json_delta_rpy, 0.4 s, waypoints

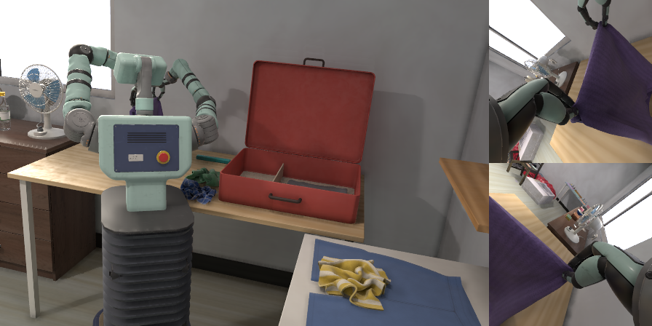R 686 -119 318, 6 7 -100, 53 84 9, 0, tips 12 36 102, 14 50 104, 4 48 104. L 495 0 317, 6 8 -100, -92 -38 -9, 0, tips 13 -37 102, 14 -49 105, 4 -47 104. Base. Camera -1589 150 748, 90 -30 -31, -29 -95 8

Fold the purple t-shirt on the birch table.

{"right": {"position": {"x": 2.7, "y": 0.0, "z": 5.4}, "rotation": {"roll": -0.1, "pitch": 0.7, "yaw": -0.4}, "thumb": {"thumb_x": 3.6, "thumb_y": 21.2, "thumb_z": -11.1}, "index": {"index_x": 2.4, "index_y": -17.7, "index_z": -7.8}, "middle": {"middle_x": -0.2, "middle_y": -6.6, "middle_z": -3.8}}, "left": {"position": {"x": 3.0, "y": 0.5, "z": 5.9}, "rotation": {"roll": -0.2, "pitch": 0.5, "yaw": 0.0}, "thumb": {"thumb_x": 2.9, "thumb_y": -19.7, "thumb_z": -10.6}, "index": {"index_x": 2.9, "index_y": 18.7, "index_z": -8.2}, "middle": {"middle_x": 0.4, "middle_y": 6.0, "middle_z": -3.0}}, "base": {"forward": -0.1, "left": -0.1, "turn_left": 0.0}}
